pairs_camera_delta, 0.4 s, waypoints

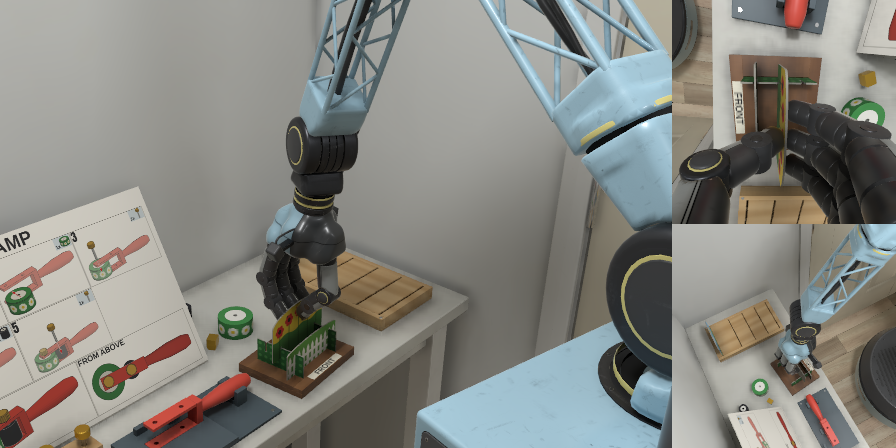R -58 125 1357, -14 86 49, -81 -38 44, 0, tips 0 -11 175, 30 9 177, 0 9 177, -30 9 177. Camera 812, 3 -90 -43

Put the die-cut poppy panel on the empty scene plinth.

position x=-1 y=+10 z=+4 rotation rx=+0.1 ry=+0.0 rz=+0.0 thumb thumb_x=+0 thumb_y=+19 thumb_z=-10 index index_x=+0 index_y=-9 index_z=-4 middle middle_x=+0 middle_y=-9 middle_z=-4 ring ring_x=+0 ring_y=-9 ring_z=-4
